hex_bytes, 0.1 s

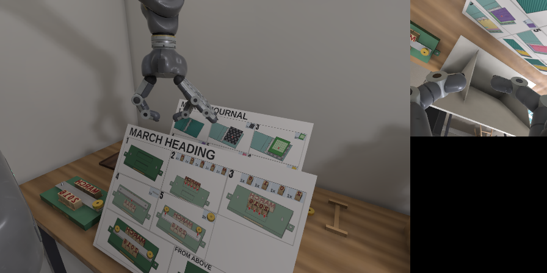R -99 207 557, 1 99 -14, 100 0 4, 32, tips 0 -29 158, 30 125 157, 0 27 160, -30 122 159. Base. Camera 1265, 1 42 91, 100 -2 0

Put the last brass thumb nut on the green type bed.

7D398670F80482D8AAC9D800800800800800800800800800800800800800800800
